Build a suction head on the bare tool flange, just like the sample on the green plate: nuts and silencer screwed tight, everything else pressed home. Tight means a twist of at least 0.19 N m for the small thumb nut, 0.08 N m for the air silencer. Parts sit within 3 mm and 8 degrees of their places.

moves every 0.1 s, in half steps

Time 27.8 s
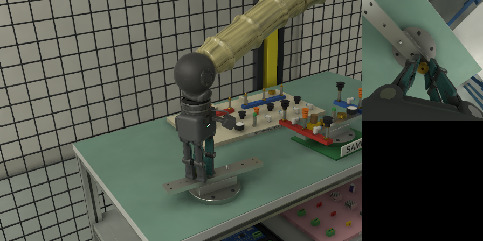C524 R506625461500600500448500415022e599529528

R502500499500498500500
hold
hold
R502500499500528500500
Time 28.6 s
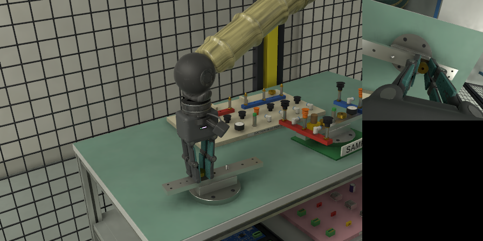C524 R506625461500600500407500463021e598526526

R502500499500606500500e499474487
R502500499500608500500e500478489
R502500499500608500500
R502500499500606500500e499468481
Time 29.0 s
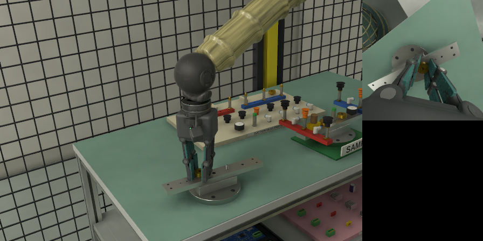C524 R506625461500600500409500541021e598520523

R502500499500606500500e497474482
R500500500500608500500
R502500499500608500500e497468475
R502500499500606500500
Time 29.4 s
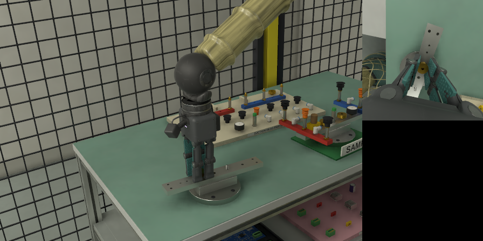C524 R506625461500600500467500594021e597514518

R500500500500606500500e497468471
R500500500500606500500
R500500500500606500500e498468468
R500500500500606500500
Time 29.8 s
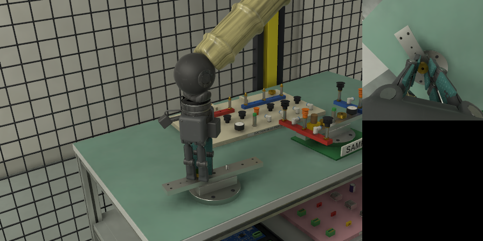C524 R506626461500600500545500589021e597507511

R500498500500604500500e498468462
R500498500501606502500
R500498500501606502500e500464455
R500498500500606500500
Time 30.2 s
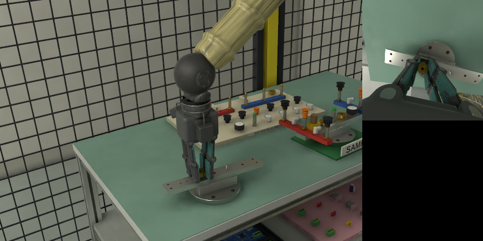C524 R506626461500600500595500530021e596500502

R500498500500604500500e498470451
R500498500501594502500
R500498500501580502500e499478458
R500498500500558500500
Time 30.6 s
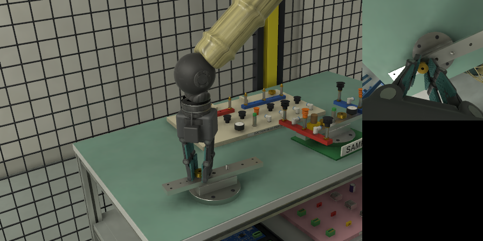C524 R506626461500600500594500465021e596494493

R500498500500538500514
R500498500503520501509
hold
R502500499500476500500
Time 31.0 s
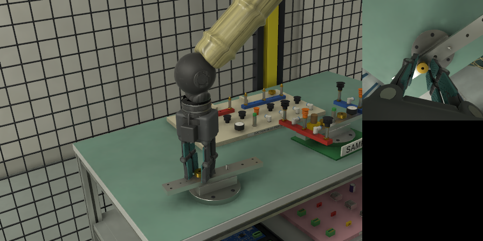C524 R506625461500600501589500455030e596492489

R500500500499446498500e501516536
R500500500500420500500
R500500500500404500500e501528553
R502500499500398500500
